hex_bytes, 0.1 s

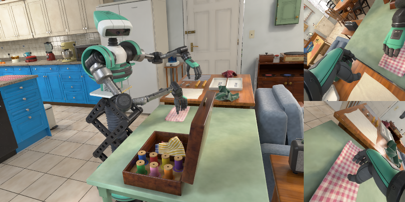R 140 540 1354, 1 100 1, 34 -1 94, 48, tips 15 15 124, 21 78 126, 4 78 125, -13 79 121, -28 81 110. L 265 355 1504, 0 100 0, -63 0 78, 48, tips 15 -16 124, 21 -78 125, 4 -78 125, -13 -79 122, -27 -80 109. Base. Camera 564, -3 32 95, 100 9 0

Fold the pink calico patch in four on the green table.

8008008008008008007F5800800800800800800800800800800800800800800800800800800800800800804800800800800800800800800800800800800800800800800800800
